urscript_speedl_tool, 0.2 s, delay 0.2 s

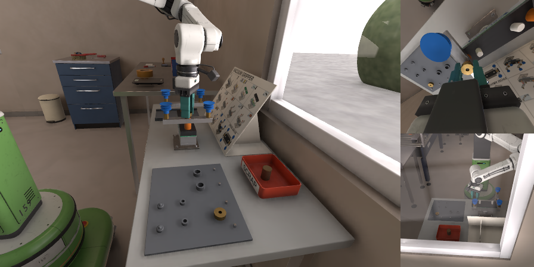R -36 229 606, 0 100 0, 28 0 96, 29. Base. Camera 395, 2 45 89, 100 -3 0

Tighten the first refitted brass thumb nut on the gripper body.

speedl(in_tool([0.000, 0.000, 0.000, 0.01, 0.01, 0.15]), a=5)
rq_move(137)
set_base([0.000, 0.000, 0.00])
